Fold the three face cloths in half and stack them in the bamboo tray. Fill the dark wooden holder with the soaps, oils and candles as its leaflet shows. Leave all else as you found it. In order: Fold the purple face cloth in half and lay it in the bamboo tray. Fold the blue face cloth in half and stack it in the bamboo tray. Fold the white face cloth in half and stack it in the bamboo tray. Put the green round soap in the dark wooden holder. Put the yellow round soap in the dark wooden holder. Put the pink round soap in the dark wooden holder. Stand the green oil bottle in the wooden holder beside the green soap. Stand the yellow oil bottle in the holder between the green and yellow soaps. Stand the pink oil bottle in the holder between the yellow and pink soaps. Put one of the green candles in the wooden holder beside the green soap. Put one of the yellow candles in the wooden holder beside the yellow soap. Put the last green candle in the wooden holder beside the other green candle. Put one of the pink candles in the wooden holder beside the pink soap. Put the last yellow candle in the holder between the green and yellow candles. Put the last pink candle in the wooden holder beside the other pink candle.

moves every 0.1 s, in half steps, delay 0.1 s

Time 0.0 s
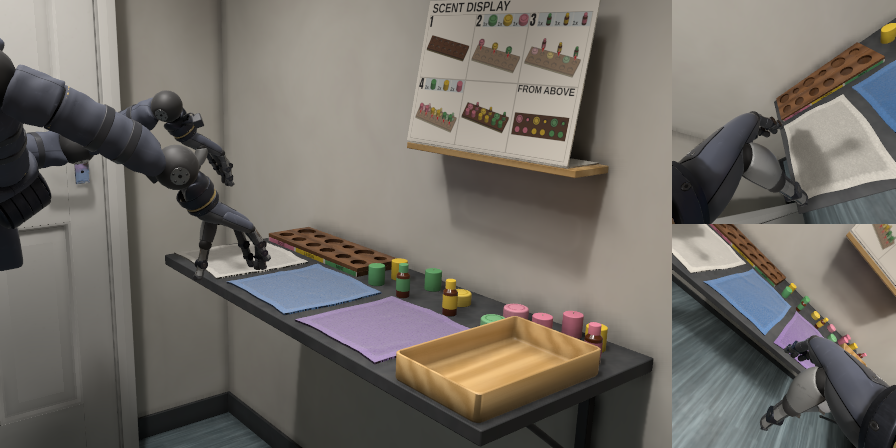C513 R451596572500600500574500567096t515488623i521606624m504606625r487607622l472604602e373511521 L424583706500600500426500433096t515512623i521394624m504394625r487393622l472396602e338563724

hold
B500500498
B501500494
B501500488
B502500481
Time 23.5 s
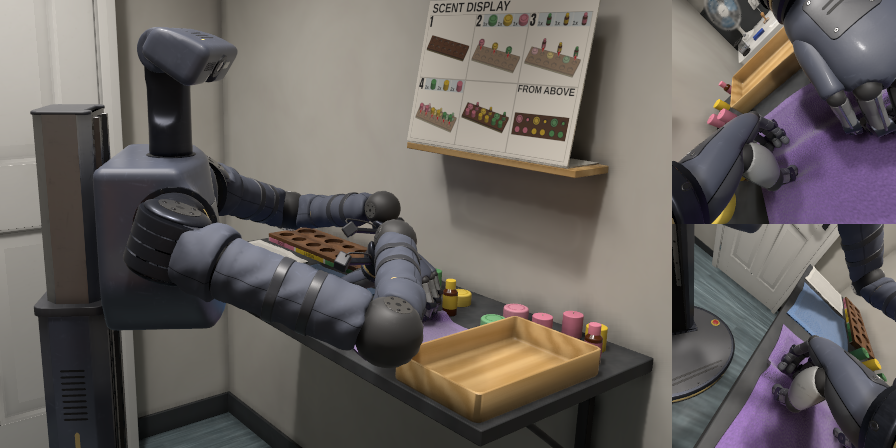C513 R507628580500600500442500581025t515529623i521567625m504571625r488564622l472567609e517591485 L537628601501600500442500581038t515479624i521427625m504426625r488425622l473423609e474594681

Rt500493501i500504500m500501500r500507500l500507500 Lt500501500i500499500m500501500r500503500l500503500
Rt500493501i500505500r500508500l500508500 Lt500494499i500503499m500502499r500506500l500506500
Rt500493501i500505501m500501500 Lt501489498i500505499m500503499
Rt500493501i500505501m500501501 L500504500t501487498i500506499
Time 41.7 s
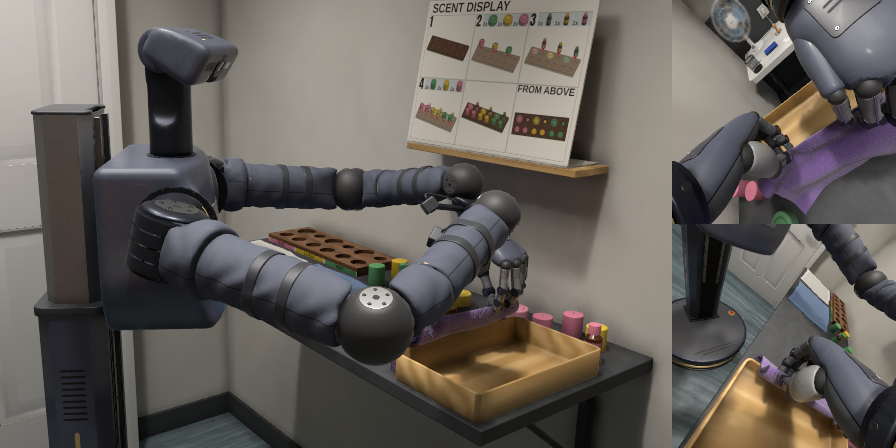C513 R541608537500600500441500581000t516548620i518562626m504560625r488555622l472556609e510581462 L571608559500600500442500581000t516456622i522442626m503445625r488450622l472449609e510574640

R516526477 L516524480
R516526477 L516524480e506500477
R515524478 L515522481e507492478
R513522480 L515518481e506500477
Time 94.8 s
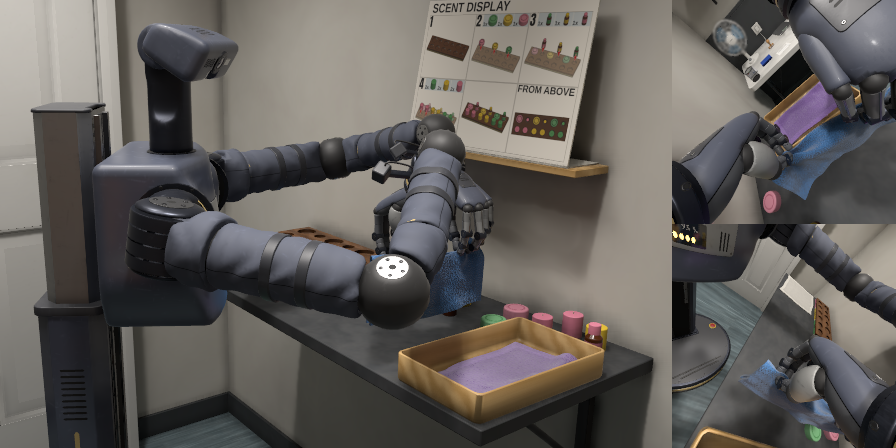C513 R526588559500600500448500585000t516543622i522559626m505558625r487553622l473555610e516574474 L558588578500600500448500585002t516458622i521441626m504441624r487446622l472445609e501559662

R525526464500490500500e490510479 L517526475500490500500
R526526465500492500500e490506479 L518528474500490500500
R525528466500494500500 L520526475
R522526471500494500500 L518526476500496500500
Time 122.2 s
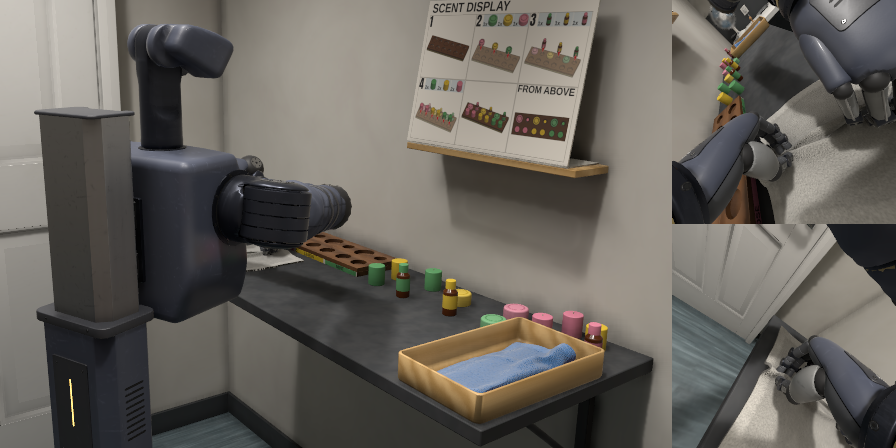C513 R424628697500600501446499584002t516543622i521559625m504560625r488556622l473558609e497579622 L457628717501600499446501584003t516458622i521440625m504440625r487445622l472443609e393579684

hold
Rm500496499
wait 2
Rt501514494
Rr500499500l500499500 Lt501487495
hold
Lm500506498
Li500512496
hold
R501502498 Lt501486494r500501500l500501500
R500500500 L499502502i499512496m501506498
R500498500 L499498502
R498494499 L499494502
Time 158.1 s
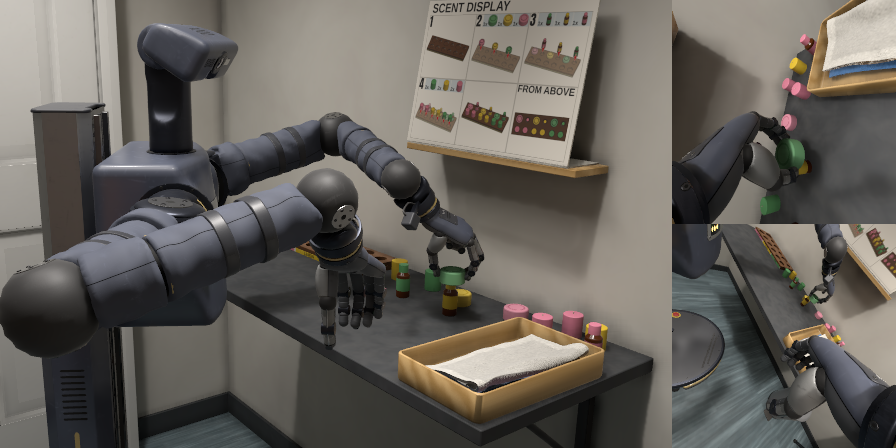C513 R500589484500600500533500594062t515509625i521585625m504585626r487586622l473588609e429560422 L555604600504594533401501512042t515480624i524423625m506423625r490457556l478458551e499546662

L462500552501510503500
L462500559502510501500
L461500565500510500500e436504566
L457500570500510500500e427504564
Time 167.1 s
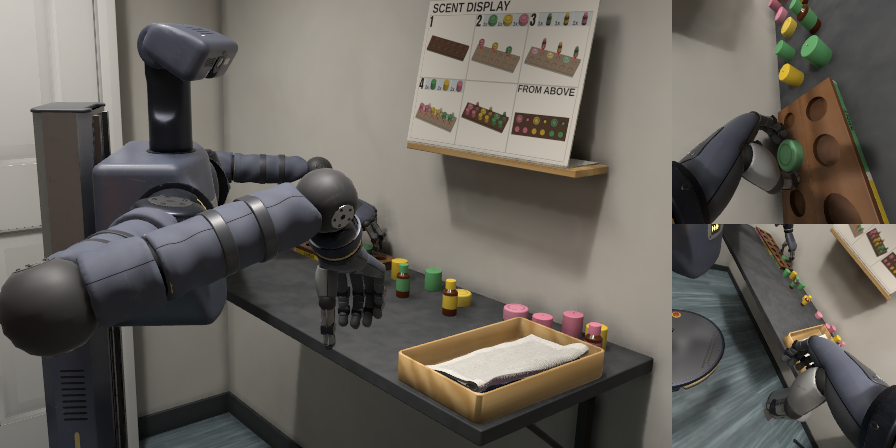C513 R500589484500600500533500594062t515509625i521585625m504585626r487586622l473588609e429560422 L520622707518594529416500554058t515488625i524413625m506417625r490461564l479462558e415571697

L498494499t500501500r500499501l500499501
L497490498i500503501r500499501
L495484497t500502500m500499500r500499501l500499501
L493478496
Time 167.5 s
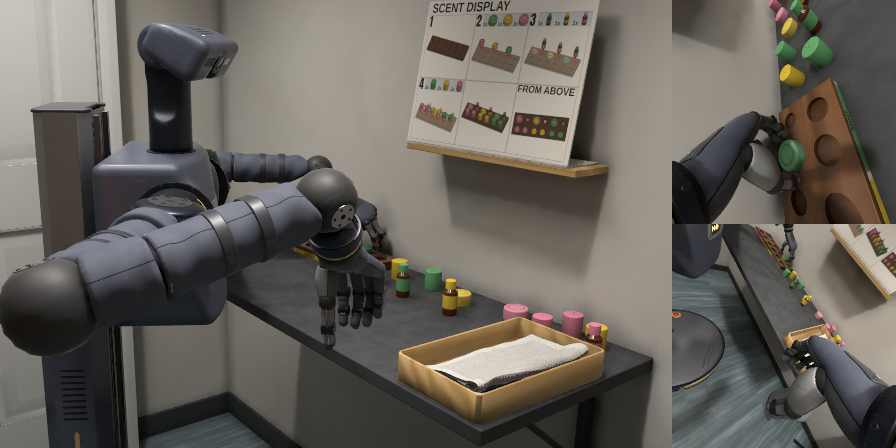C513 R500589484500600500533500594062t515509625i521585625m504585626r487586622l473588609e429560422 L520621706518594529416500554058t515489625i524416625m506417625r490460565l479461559e414571697

L492472494t500502500i500499500m500498500
L490470493
L490470493m500498500
L490472493t500501500
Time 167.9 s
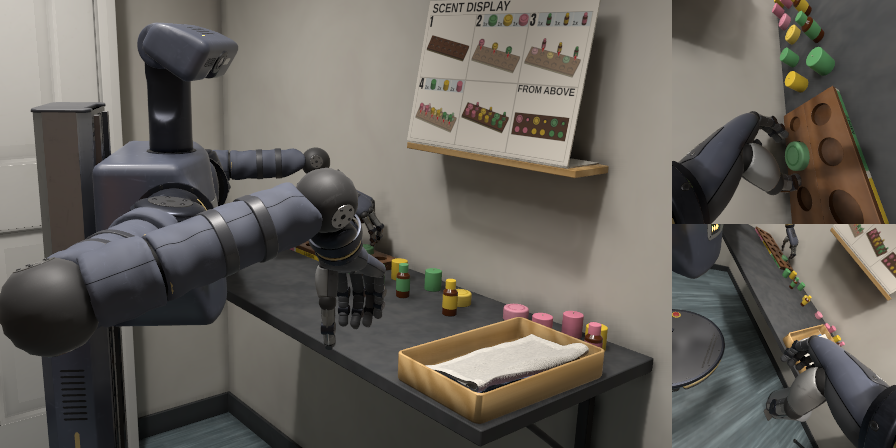C513 R500589484500600500533500594062t515509625i521585625m504585626r487586622l473588609e429560422 L518615705518594529416500553061t515491625i524415626m506415625r490460566l478461559e412572696

L493476493t500502500i500499500e497512498
L494482494m500499500e498508499
L497488498
hold
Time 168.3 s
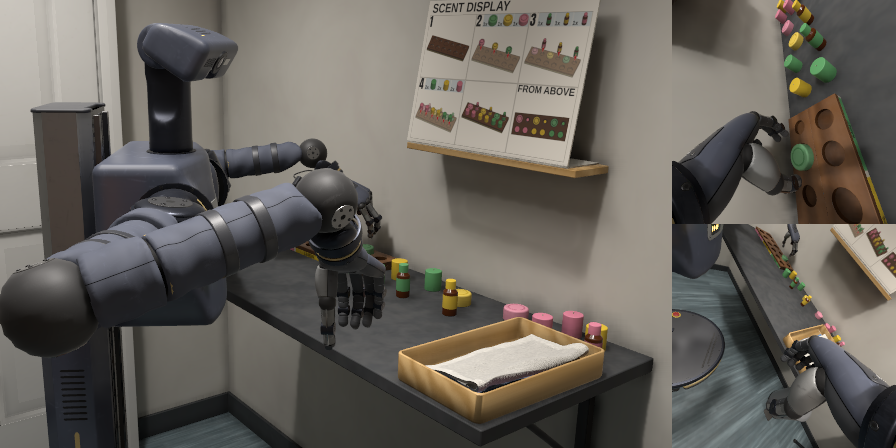C513 R500589484500600500533500594062t515509625i521585625m504585626r487586622l473588609e429560422 L516610704518594529416500554063t515492625i524414626m506414625r490460566l478461559e411573696

hold
L500500500
hold
L503498492
L508498481497498501500
L511496469497496501500
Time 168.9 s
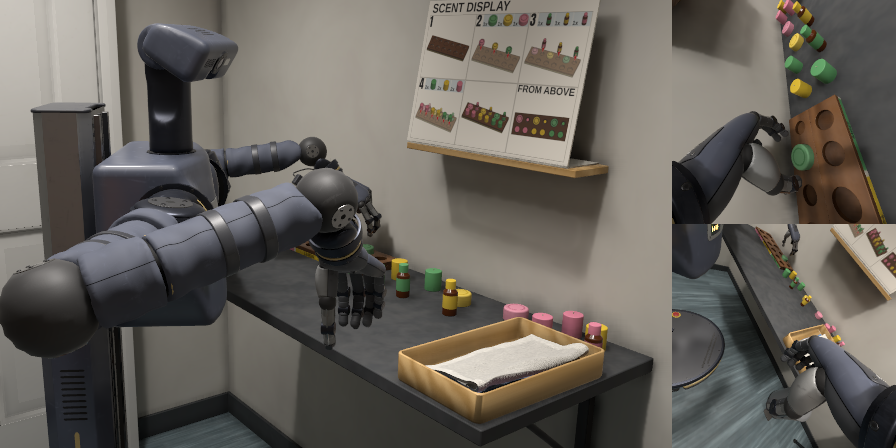C513 R500589484500600500533500594062t515509625i521585625m504585626r487586622l473588609e429560422 L517610703518594528415500553064t515493625i524414626m506414625r490460566l478461559e412573696

L515494460499496502500
L520492453499496502500
L522492450497496501500
L523492445497494501500
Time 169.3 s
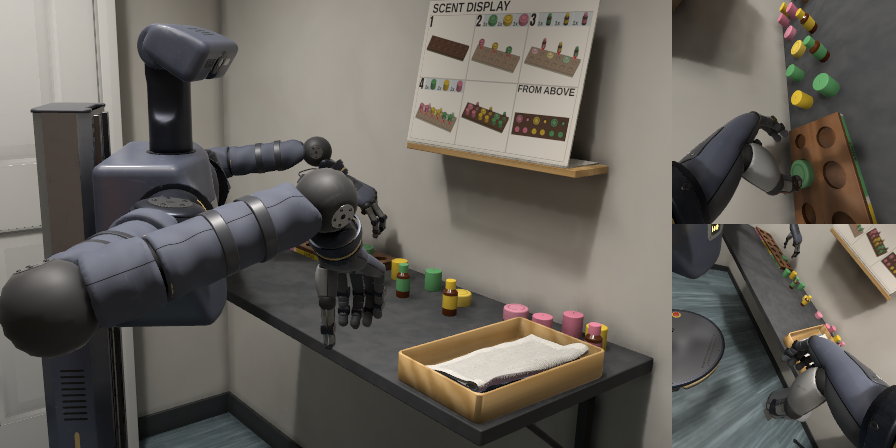C513 R500589484500600500533500594062t515509625i521585625m504585626r487586622l473588609e429560422 L520608694516595528414500551064t515493625i524414626m506414625r490460566l478461559e415571697

L525492442496494502500
L527492439496494502500
L528492437497494501500
L531494436499494502500
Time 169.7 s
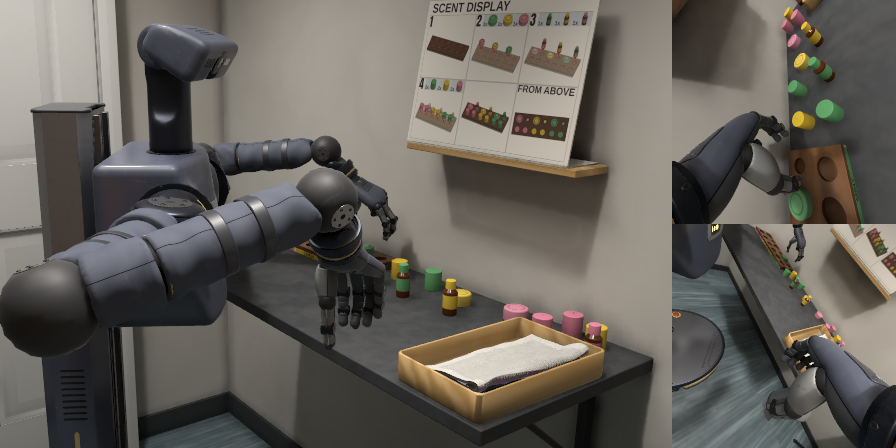C513 R500589484500600500533500594062t515509625i521585625m504585626r487586622l473588609e429560422 L525607681514596526411500546064t515493625i524414626m506414625r490460566l478461559e423567698

L534494439499494502500
L536496440497494501500
L538496444498494499500
L541498443498494499500
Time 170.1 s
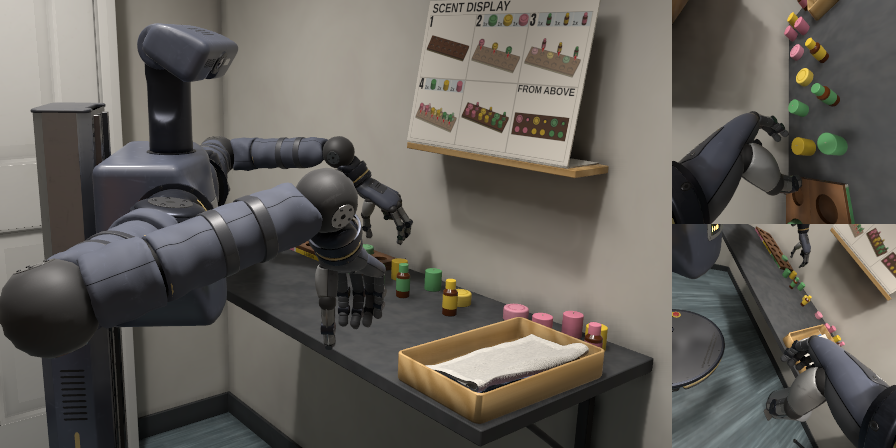C513 R500589484500600500533500594062t515509625i521585625m504585626r487586622l473588609e429560422 L532606669512596525410500543064t515493625i524414626m506414625r490460566l478461559e432564699

L545500444500494500500e571470492
L549502442500494500500
L554502438500492500500
L554508438500492500500
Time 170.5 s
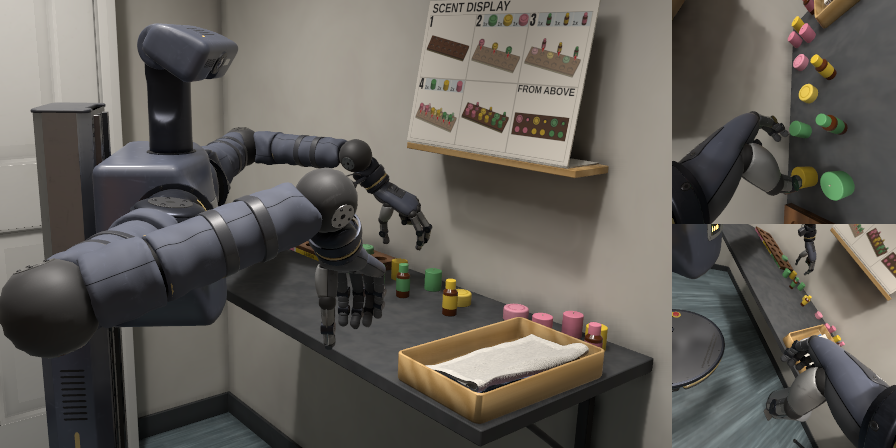C513 R500589484500600500533500594062t515509625i521585625m504585626r487586622l473588609e429560422 L543606654510596526407500538064t515493625i524414626m506414625r490460566l478461559e452557696

L555506441501492498500
L550508444501494498500
L543508452498494499500
L535508459
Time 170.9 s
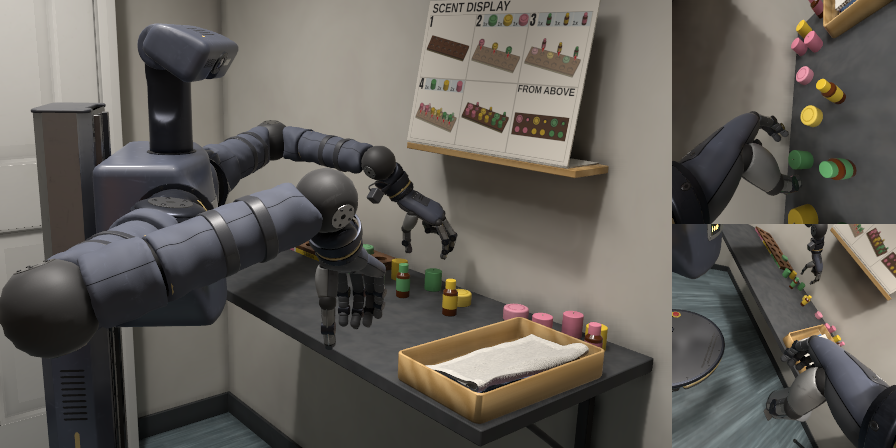C513 R500589484500600500533500594062t515509625i521585625m504585626r487586622l473588609e429560422 L554608641509596527405499532064t515493625i524414626m506414625r490460566l478461559e469553690

L531508468501498498500
L526512472501498498500e536492479
L525514474500496500500
L524516475
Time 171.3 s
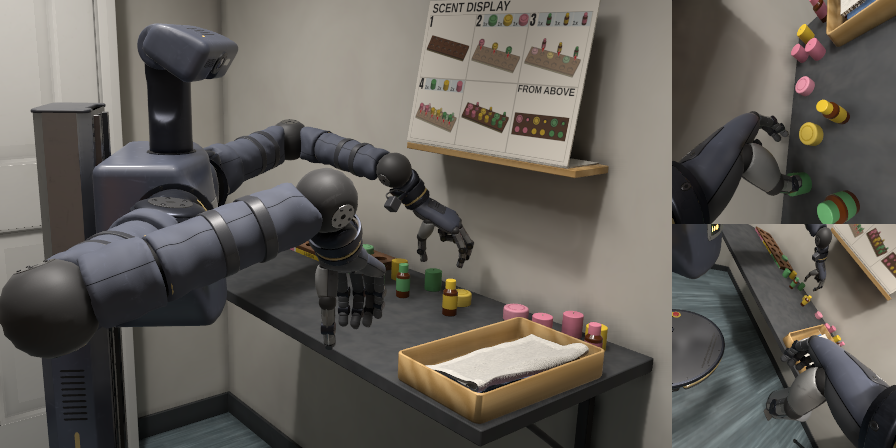C513 R500589484500600500533500594062t515509625i521585625m504585626r487586622l473588609e429560422 L560610634508596527405500530064t515493625i524414626m506414625r490460566l478461559e477552684

L523520477
L521520480498498499500
L517520482
L513518487
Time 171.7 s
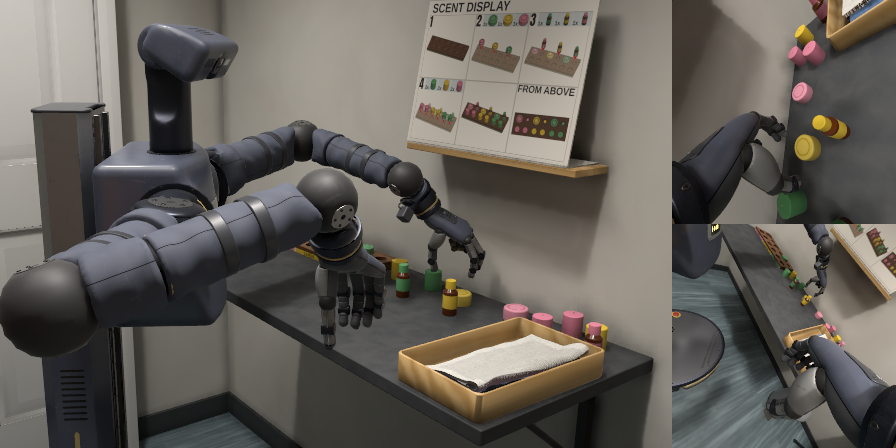C513 R500589484500600500533500594062t515509625i521585625m504585626r487586622l473588609e429560422 L565614629508596526404500528064t515493625i524414626m506414625r490460566l478461559e483554680

L508518491
L504518498
L503518499
L502520501
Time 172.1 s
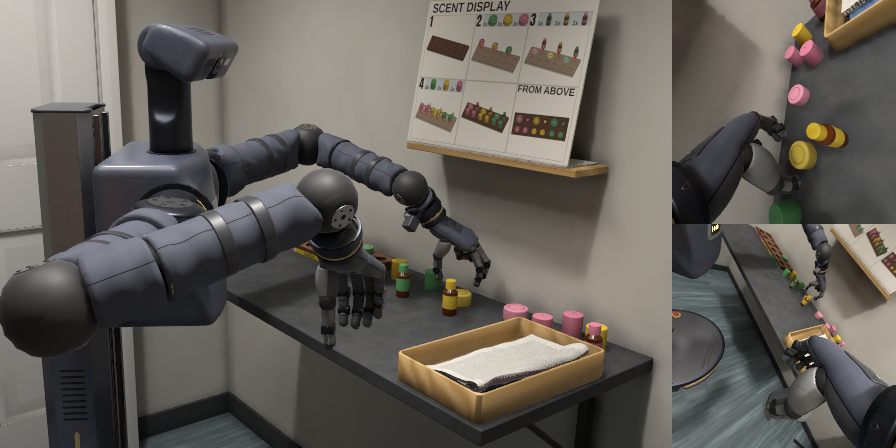C513 R500589484500600500533500594062t515509625i521585625m504585626r487586622l473588609e429560422 L567618627508596526404500528064t515493625i524414626m506414625r490460566l478461559e485555679

L500520500
L502518501
L502518501
L502518501
